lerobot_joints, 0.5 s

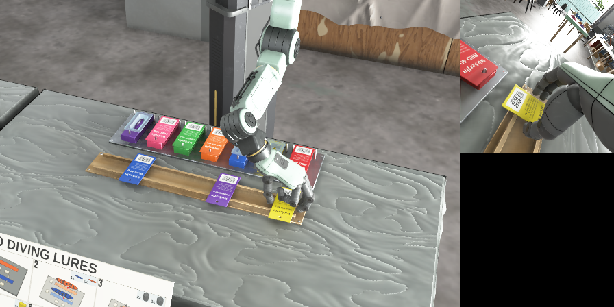R joints 61 16 73 39 -91 -92, 417 -341 29, 3 2 -100, 85 52 3, 61, tips 19 15 149, 31 96 150, 8 96 150, -14 48 79. Torso joints 785. Base. Camera 1192 -1241 1113, -58 53 -62, 66 75 2
{"j1.pos": 61.0, "j2.pos": 15.7, "j3.pos": 73.2, "j4.pos": 38.8, "j5.pos": -90.6, "j6.pos": -92.4, "grip.pos": 53, "thumb_x.pos": 19.2, "thumb_y.pos": 15.5, "thumb_z.pos": 148.8, "index_x.pos": 30.8, "index_y.pos": 95.8, "index_z.pos": 149.5, "middle_x.pos": 8.1, "middle_y.pos": 96.2, "middle_z.pos": 149.8, "ring_x.pos": -13.6, "ring_y.pos": 48.3, "ring_z.pos": 79.5, "t1.pos": 785.4, "forward.pos": 0.0, "left.pos": 0.0, "turn_left.pos": 0.0}

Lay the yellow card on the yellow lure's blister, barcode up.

{"j1.pos": 61.0, "j2.pos": 15.9, "j3.pos": 72.1, "j4.pos": 38.8, "j5.pos": -89.8, "j6.pos": -93.0, "grip.pos": 46, "thumb_x.pos": 19.2, "thumb_y.pos": 20.3, "thumb_z.pos": 148.8, "index_x.pos": 30.8, "index_y.pos": 90.8, "index_z.pos": 149.5, "middle_x.pos": 8.1, "middle_y.pos": 91.2, "middle_z.pos": 149.7, "ring_x.pos": -13.6, "ring_y.pos": 48.3, "ring_z.pos": 79.6, "t1.pos": 785.3, "forward.pos": 0.2, "left.pos": 0.0, "turn_left.pos": 0.0}
